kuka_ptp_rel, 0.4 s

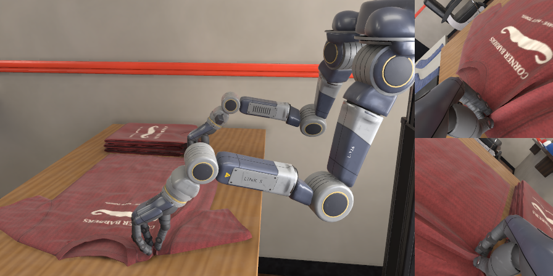R joints 62 35 -66 86 27 -62 8, 547 -306 816, 1 0 -100, 100 -2 1, 1, tips 16 34 125, 22 50 126, 8 50 126, -13 48 122, -28 49 109. L joints 13 23 4 82 10 -70 -20, 565 299 816, 1 0 -100, -100 3 -1, 1, tips 15 -36 125, 21 -52 126, 3 -52 125, -13 -47 121, -28 -49 109. Torso joints 587. Base. Camera 339 1116 1309, 12 -95 -28, -99 -12 0

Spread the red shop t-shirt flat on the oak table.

R: PTP_REL {A1 -0.59, A2 1.22, A3 0.89, A4 1.41, A5 0.64, A6 -2.08, A7 0.68}
R: GRIP(0.0)
L: PTP_REL {A1 0.02, A2 0.95, A3 -0.04, A4 1.52, A5 -0.19, A6 -2.33, A7 0.47}
L: GRIP(0.0)
